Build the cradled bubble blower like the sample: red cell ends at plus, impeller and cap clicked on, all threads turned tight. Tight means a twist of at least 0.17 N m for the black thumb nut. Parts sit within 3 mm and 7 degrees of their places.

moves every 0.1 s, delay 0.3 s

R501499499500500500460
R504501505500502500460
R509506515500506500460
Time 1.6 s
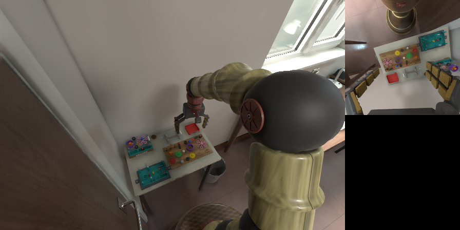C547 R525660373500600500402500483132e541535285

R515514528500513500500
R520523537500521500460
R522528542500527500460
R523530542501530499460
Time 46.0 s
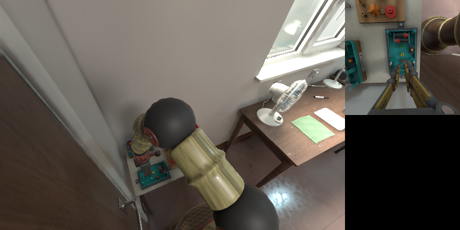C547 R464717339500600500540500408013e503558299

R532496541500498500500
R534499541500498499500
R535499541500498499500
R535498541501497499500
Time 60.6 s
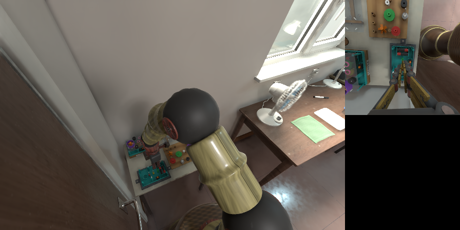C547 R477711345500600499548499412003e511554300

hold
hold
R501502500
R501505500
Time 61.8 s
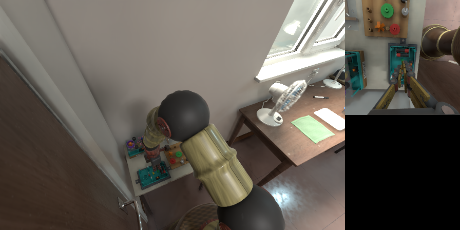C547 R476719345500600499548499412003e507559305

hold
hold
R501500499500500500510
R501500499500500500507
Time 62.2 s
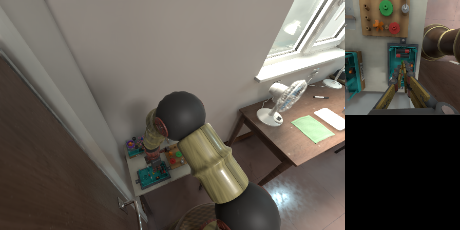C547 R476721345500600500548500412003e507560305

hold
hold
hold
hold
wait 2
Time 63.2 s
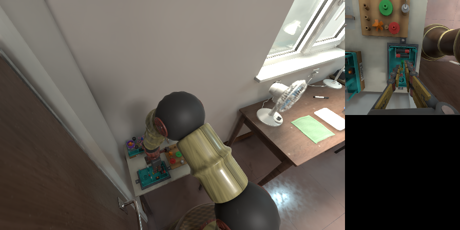C547 R477721345500600500548500412013e507560305

R501486500
R502472500
R505460501
R510460501500501500522
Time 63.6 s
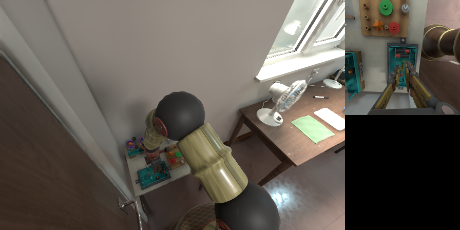C547 R477720344500600500548499412013e508559304

R520472507
R531490512500502500500
R541504517500503500500
R547509519500503500500
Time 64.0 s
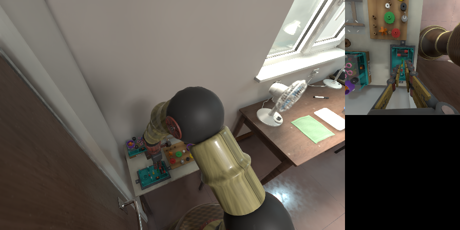C547 R480705347500600500547500412013e515550298

R550511519500503500500
R550512518500503499500
R547511517500503499500
R542510516501503499500
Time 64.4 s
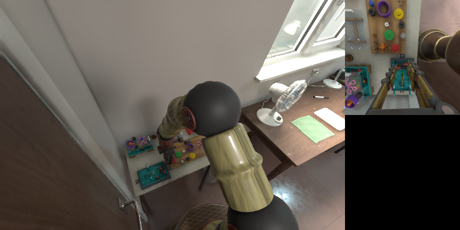C547 R496708353499600500544500410035e521550301

R531509512
R519507506
R509503502
hold
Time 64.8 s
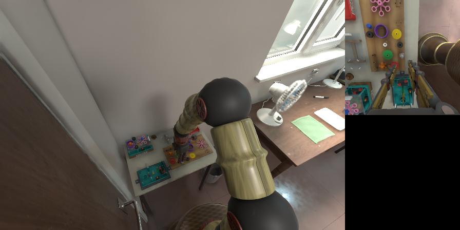C547 R515714361499600500540500408035e530554310

hold
hold
R501510501
R501523502
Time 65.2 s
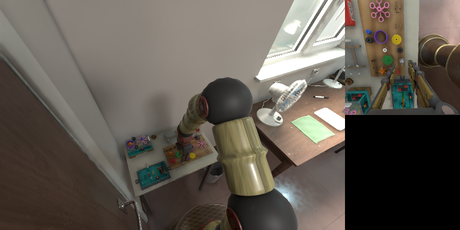C547 R517715362500600500540500408035e531555311

R501532501
R501530501
R501523499
R501514499
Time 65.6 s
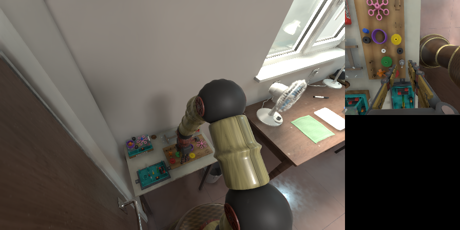C547 R517723363500600500540500408035e529561317

R501506499
hold
R501498499
R501498499500500500475
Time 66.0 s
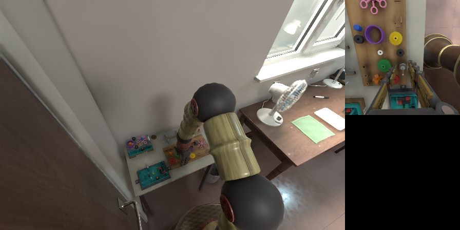C547 R517731362500600500540500408035e528565321

hold
hold
hold
hold
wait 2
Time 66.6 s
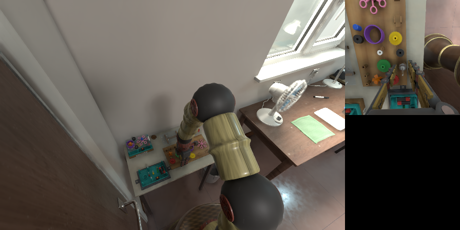C547 R517731362500600500540500408032e528566321

hold
hold
hold
hold
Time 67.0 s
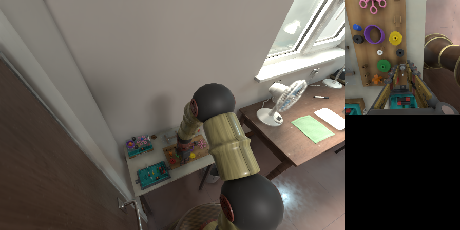C547 R517731362500600500540500408022e528566321

hold
R501487499
R499475498
R489468495500501500500
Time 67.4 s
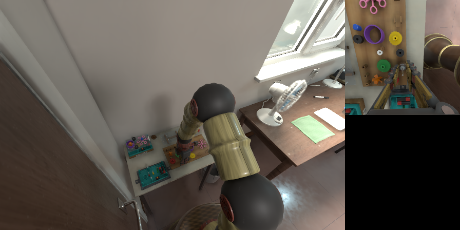C547 R517731362500600500540500408022e528566321

R477469489500503500500
R464473484500504500500
R456477481499505501500
R453479480499506501500
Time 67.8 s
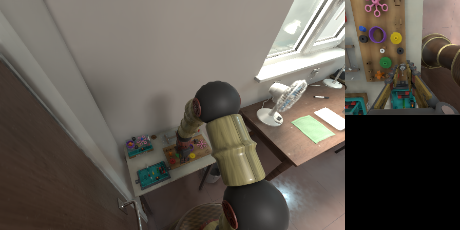C547 R515723361500600500539500408021e528560315

R453479479499507501500
R453479479500508501500
R453479479500508501500
R453479479499507501500
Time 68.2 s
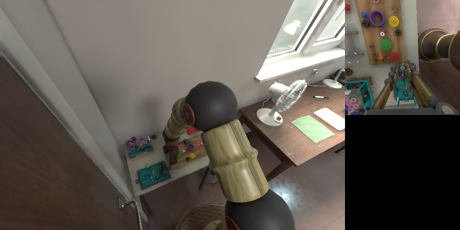C547 R496712353501600501531500405021e520553303

R453480479499506501500
R455484480499506501500
R460492483500505501500
R470512487500504501500
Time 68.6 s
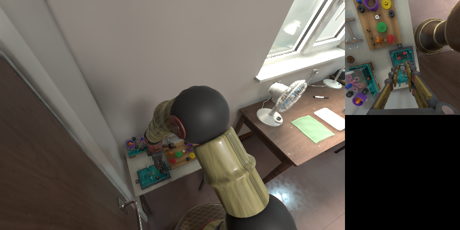C547 R476704345501600501521500402021e513549295

R482532491
R492545495499501501500
R498547498
R501538499
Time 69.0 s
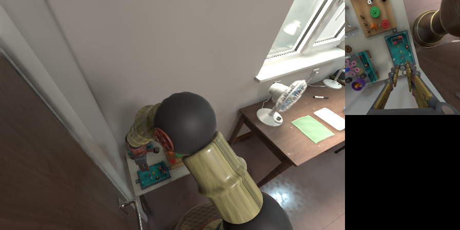C547 R462703339501600501515501401021e507551293

R502525499
R502511499
R502503499
hold
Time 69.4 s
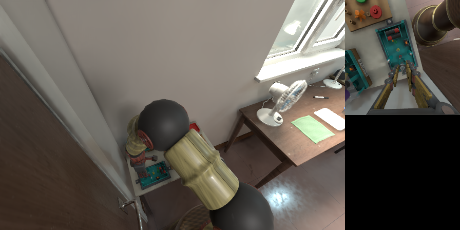C547 R459722337501600500514500401021e497563301

hold
R501502500
R501506499
R501508498
